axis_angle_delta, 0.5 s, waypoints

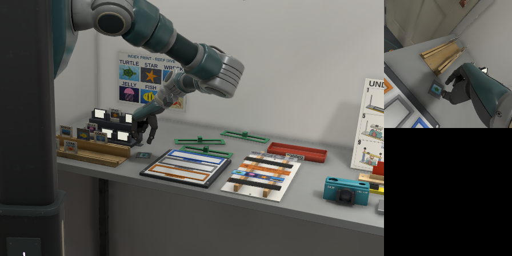R 492 -213 54, 9 -1 -100, 9 100 0, 7, tips 15 31 124, 16 63 126, 7 44 74, -10 40 66, -21 39 60. Base. Camera -1188 -323 651, 95 -2 -31, -1 -100 4

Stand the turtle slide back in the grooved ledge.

position: 0.0 0.0 0.0; gripper: 6.8; thumb: 0.0 -4.2 -0.1; index: -0.1 4.1 -0.1; middle: 0.0 -0.1 -0.1; ring: 0.0 -0.1 -0.1; little: 0.1 0.0 0.0
base: -0.1 0.0 -0.1
